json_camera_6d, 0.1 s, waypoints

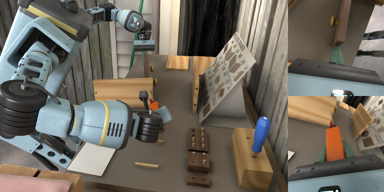R 48 72 859, 18 -5 98, 85 -50 -19, 42. L 6 -178 1313, 5 99 -16, -100 4 -5, 0. Base. Camera 551, 0 -89 -46
{"right": {"position": [0.048, 0.072, 0.859], "rotation": [-0.499, -0.865, 0.047, 0.847, -0.498, -0.187], "gripper": 0.042}, "left": {"position": [0.006, -0.178, 1.313], "rotation": [0.047, -0.159, -0.986, -0.998, 0.038, -0.054], "gripper": 0.000}, "base": [0.000, 0.000, 0.000]}

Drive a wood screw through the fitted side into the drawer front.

{"right": {"position": [0.045, 0.066, 0.869], "rotation": [-0.499, -0.866, 0.028, 0.849, -0.496, -0.181], "gripper": 0.033}, "left": {"position": [0.006, -0.175, 1.305], "rotation": [0.040, -0.179, -0.983, -0.998, 0.038, -0.047], "gripper": 0.000}, "base": [0.000, 0.000, 0.000]}
